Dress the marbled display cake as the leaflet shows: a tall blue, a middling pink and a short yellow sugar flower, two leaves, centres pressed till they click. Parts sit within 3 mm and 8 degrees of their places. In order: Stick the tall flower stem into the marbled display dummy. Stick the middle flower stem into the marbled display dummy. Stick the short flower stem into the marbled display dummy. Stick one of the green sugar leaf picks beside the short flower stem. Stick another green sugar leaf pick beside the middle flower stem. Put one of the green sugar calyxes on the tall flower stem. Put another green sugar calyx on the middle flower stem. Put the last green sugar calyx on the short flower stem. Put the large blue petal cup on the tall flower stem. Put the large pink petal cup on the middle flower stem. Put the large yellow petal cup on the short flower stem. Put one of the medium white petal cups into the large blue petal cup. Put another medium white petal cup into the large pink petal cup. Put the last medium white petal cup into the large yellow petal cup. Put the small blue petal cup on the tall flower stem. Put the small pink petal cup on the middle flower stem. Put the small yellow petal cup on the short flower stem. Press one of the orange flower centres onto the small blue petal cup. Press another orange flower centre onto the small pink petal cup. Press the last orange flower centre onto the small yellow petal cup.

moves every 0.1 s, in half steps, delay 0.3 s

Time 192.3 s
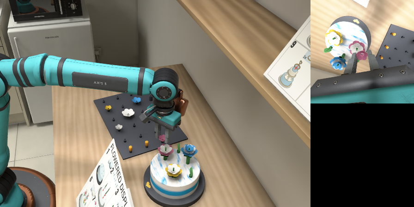C538 R511706456500600501419500559029

R498498501
hold
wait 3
R498496504
hold
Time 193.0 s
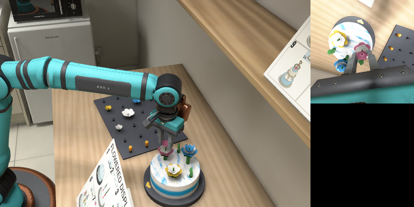C538 R513708453500600500419500559029

hold
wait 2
R498504501504502495500
R498510501506504491500
R498514501505504489500
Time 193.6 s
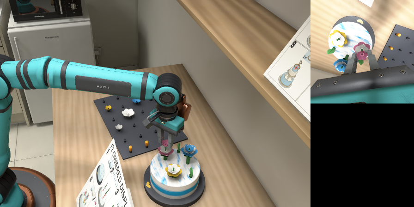C538 R513708454500600500419500559029

R498516501
R498516501
R498514501
R498508501
